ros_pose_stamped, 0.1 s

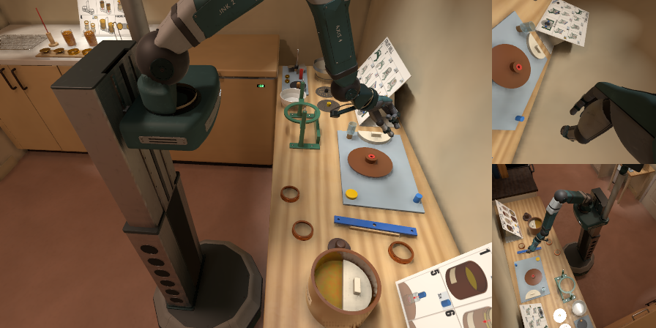R 670 150 312, 59 -34 -73, 56 83 7, 15, tips 15 26 124, 15 68 126, 6 43 74. Base. Camera 316 -597 872, -10 71 -70, 99 10 -4
pose: {position: {x: 0.6705, y: 0.1504, z: 0.3116}, orientation: {x: 0.285, y: 0.886, z: -0.078, w: 0.357}}
gripper: {position: 0.0153}
thumb: {thumb_x: 0.0148, thumb_y: 0.0255, thumb_z: 0.1242}
index: {index_x: 0.0151, index_y: 0.0682, index_z: 0.1258}
middle: {middle_x: 0.0059, middle_y: 0.0434, middle_z: 0.0742}
base: {forward: 0.0000, left: 0.0000, turn_left: 0.000}

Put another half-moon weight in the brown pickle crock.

pose: {position: {x: 0.6868, y: 0.2052, z: 0.3272}, orientation: {x: 0.232, y: 0.888, z: -0.066, w: 0.391}}
gripper: {position: 0.0155}
thumb: {thumb_x: 0.0150, thumb_y: 0.0261, thumb_z: 0.1243}
index: {index_x: 0.0149, index_y: 0.0683, index_z: 0.1257}
middle: {middle_x: 0.0058, middle_y: 0.0436, middle_z: 0.0741}
base: {forward: 0.0003, left: 0.0000, turn_left: 0.000}
